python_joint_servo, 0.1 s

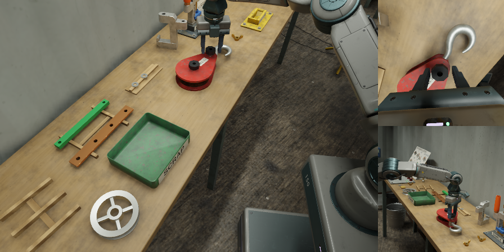R joints 73 63 51 57 -46 78 -131, 475 -527 75, -1 -1 -100, -98 -18 1, 50. Torso joints 464. Camera 465 313 639, 7 -63 -77, -99 -12 1
arm.servo_j([1.269, 1.093, 0.894, 0.996, -0.803, 1.356, -2.281])
arm.gripper.move(0.050)
torso.move(0.464)

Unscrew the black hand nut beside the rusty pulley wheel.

arm.servo_j([1.247, 1.078, 0.838, 0.987, -0.751, 1.345, -2.000])
